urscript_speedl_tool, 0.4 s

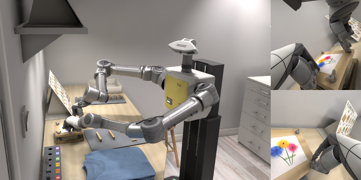R -347 695 1551, -3 100 2, -79 -4 62, 2, tips 16 36 134, 18 62 135, 7 47 73, -11 44 65. L -366 704 1421, -35 86 37, 82 47 -31, 0, tips 22 -47 87, 18 -55 135, 7 -47 81, -11 -44 71. Base. Camera 772, 1 30 95, 100 -2 0

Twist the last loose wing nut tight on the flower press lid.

speedl(in_tool([0.000, 0.003, -0.052, -0.01, 0.01, -0.33]), a=5) # right
rq_move(237) # right
set_thumb([-0.001, -0.011, 0.003]) # right
set_index([-0.003, 0.014, 0.002]) # right
set_middle([-0.001, -0.002, 0.010]) # right
set_ring([0.000, -0.003, 0.009]) # right
speedl(in_tool([0.000, 0.000, 0.000, 0.00, 0.00, 0.00]), a=5) # left
rq_move(255) # left
set_thumb([0.000, 0.000, 0.000]) # left
set_index([0.000, 0.000, 0.000]) # left
set_middle([0.000, 0.000, 0.000]) # left
set_ring([0.000, 0.000, 0.000]) # left
set_base([0.000, 0.000, 0.000])
